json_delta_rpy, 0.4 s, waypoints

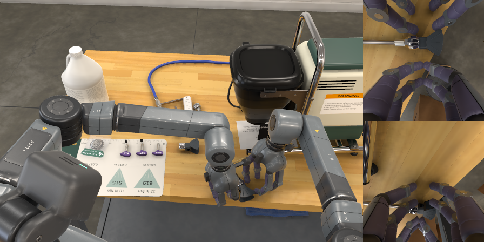R 664 -204 23, -17 12 -98, -59 -81 0, 28, tips 22 -24 176, 22 23 176, -22 23 176, -22 -23 176. L 575 -114 24, 8 -7 -99, -72 -69 -1, 0, tips 22 8 175, 22 -9 175, -22 -8 175, -22 9 175. Camera -63 -275 1090, 61 29 -74, 40 -91 -2

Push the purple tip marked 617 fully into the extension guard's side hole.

{"right": {"position": {"x": 0.1, "y": 0.4, "z": -0.2}, "grip": 0.19, "thumb": {"thumb_x": 0.0, "thumb_y": -0.1, "thumb_z": 0.0}, "index": {"index_x": 0.0, "index_y": 0.5, "index_z": 0.2}, "middle": {"middle_x": 0.0, "middle_y": 0.5, "middle_z": 0.2}, "ring": {"ring_x": 0.0, "ring_y": 0.3, "ring_z": 0.1}}, "left": {"position": {"x": -2.2, "y": 3.2, "z": 8.9}, "rotation": {"roll": -0.1, "pitch": -0.1, "yaw": 0.1}, "thumb": {"thumb_x": 0.0, "thumb_y": -1.6, "thumb_z": -0.6}, "index": {"index_x": 0.0, "index_y": 2.0, "index_z": -1.0}, "middle": {"middle_x": 0.0, "middle_y": 2.9, "middle_z": -1.0}, "ring": {"ring_x": 0.0, "ring_y": -2.7, "ring_z": -1.2}}}
